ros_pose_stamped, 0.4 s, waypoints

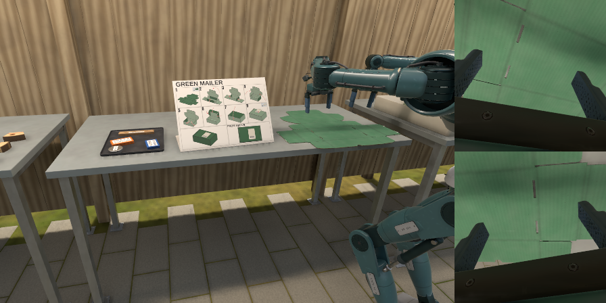R 499 -123 127, 2 11 -99, -14 -98 -11, 110. L 561 104 124, -1 -10 -99, -14 -98 10, 110. Base. Camera -339 1105 475, 79 -44 -42, -48 -87 1
right_pose: {position: {x: 0.4992, y: -0.1229, z: 0.1268}, orientation: {x: -0.996, y: 0.070, z: -0.007, w: 0.057}}
right_gripper: {position: 0.1100}
left_pose: {position: {x: 0.5606, y: 0.1040, z: 0.1236}, orientation: {x: 0.996, y: -0.072, z: -0.003, w: 0.050}}
left_gripper: {position: 0.1100}
base: {forward: 0.0000, left: 0.0000, turn_left: 0.000}

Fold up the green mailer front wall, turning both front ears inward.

right_pose: {position: {x: 0.4941, y: -0.1200, z: 0.0880}, orientation: {x: -0.996, y: 0.070, z: -0.008, w: 0.057}}
left_pose: {position: {x: 0.5638, y: 0.1036, z: 0.0863}, orientation: {x: 0.996, y: -0.072, z: -0.003, w: 0.050}}
base: {forward: -0.0001, left: 0.0003, turn_left: 0.000}
